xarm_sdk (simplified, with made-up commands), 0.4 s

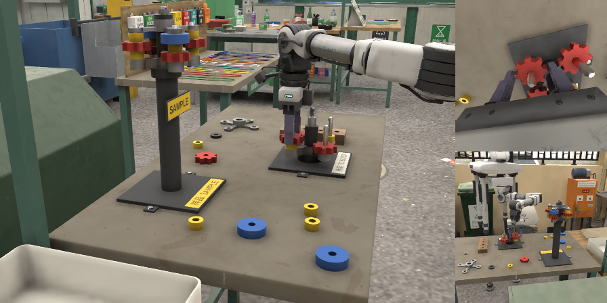R 774 -110 929, 0 0 -100, -29 -96 0, 63. Base. Camera 903 983 1265, 2 -94 -33, -100 -2 0
arm.set_servo_cartesian([773.9, -109.7, 928.7, -179.8, 0.3, -17.1])
arm.set_gripper_position(490)
base.move(0.0, 0.0, 0.0)

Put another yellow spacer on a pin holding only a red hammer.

arm.set_servo_cartesian([773.3, -99.0, 992.2, -179.8, 0.2, -15.7])
arm.set_gripper_position(366)
base.move(0.1, 0.1, 0.0)
